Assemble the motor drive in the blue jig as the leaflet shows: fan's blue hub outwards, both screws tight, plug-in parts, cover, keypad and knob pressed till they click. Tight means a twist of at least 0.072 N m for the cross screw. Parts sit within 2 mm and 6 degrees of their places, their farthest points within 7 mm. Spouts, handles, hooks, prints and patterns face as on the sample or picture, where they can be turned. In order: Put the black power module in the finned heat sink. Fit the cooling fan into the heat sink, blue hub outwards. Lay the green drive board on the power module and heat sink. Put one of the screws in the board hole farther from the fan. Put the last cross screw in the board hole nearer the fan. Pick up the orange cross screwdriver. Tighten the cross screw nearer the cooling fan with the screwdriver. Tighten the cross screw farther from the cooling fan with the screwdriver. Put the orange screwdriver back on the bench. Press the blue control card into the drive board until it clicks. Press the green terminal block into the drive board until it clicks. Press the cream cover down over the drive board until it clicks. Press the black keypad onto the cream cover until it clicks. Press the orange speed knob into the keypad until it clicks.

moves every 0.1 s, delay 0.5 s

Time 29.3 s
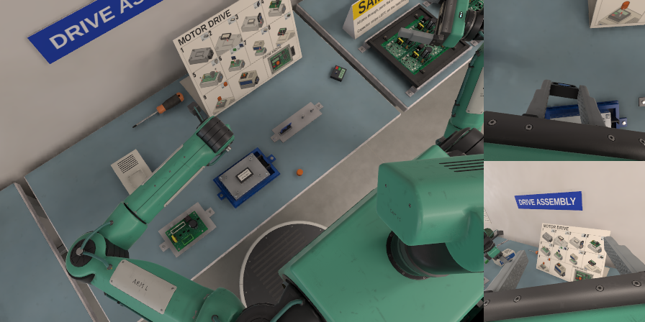C570 R600664407406507533533496594110e657737337 L480738351488594532595501532039e426690262

L519500496500518499500
L520500496500518500500
L520499496500518500500
L520500496500518500500
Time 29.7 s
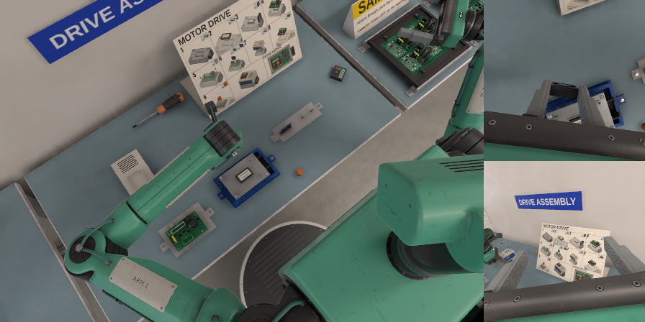C570 R600664407406507533533496594110e657737336 L488738349497594534600502506039e426689264

L520501495500518500500
L520501495501518500500
L520502495501518500500
L520503495500518499500e503496509
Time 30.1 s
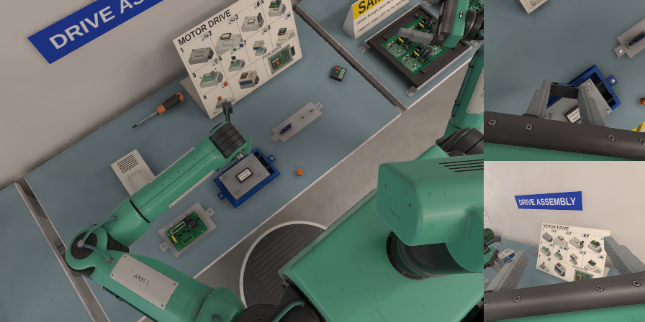C570 R600664407406507533533496594110e657737336 L496738349505594533598501482039e427688266

L519504495500518499500e505497510
L519505496500518500500
L519507495500517500500
L518509495500516500500
